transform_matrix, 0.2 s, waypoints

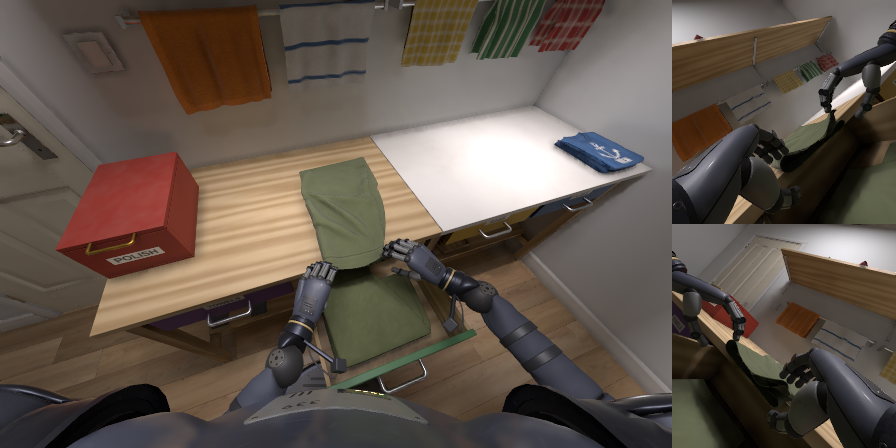R 428 -153 166, 45 59 -67, 40 53 75, 48, tips 15 15 124, 21 78 125, 4 78 125, -13 78 122, -28 81 109. L 375 17 161, 70 -23 -68, -64 22 -73, 48, tips 15 -15 124, 21 -78 125, 4 -78 125, -12 -79 122, -28 -81 109. Base. Head 0 52. Camera 125 0 728, 62 0 -79, 0 -100 0
right matrix: -0.799 0.399 0.450 0.428 0.602 0.533 0.595 -0.153 -0.002 0.746 -0.666 0.166; gripper: 0.048; thumb: 0.015 0.015 0.124; index: 0.021 0.078 0.125; middle: 0.004 0.078 0.125; ring: -0.013 0.078 0.122; little: -0.028 0.081 0.109
left matrix: -0.321 -0.643 0.696 0.375 -0.947 0.220 -0.234 0.017 -0.002 -0.734 -0.679 0.161; gripper: 0.048; thumb: 0.015 -0.015 0.124; index: 0.021 -0.078 0.125; middle: 0.004 -0.078 0.125; ring: -0.012 -0.079 0.122; little: -0.028 -0.081 0.109
base: 0.000 0.000 0.000
head: 0.001 0.908

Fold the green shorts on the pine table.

right matrix: -0.799 0.399 0.450 0.431 0.602 0.533 0.595 -0.150 -0.002 0.746 -0.666 0.163; gripper: 0.053; thumb: 0.015 0.012 0.124; index: 0.021 0.081 0.125; middle: 0.004 0.082 0.125; ring: -0.013 0.082 0.122; little: -0.028 0.084 0.109
left matrix: -0.321 -0.643 0.695 0.380 -0.947 0.220 -0.234 0.015 -0.002 -0.734 -0.679 0.158; gripper: 0.052; thumb: 0.015 -0.012 0.124; index: 0.021 -0.081 0.125; middle: 0.004 -0.082 0.125; ring: -0.012 -0.082 0.122; little: -0.028 -0.084 0.109
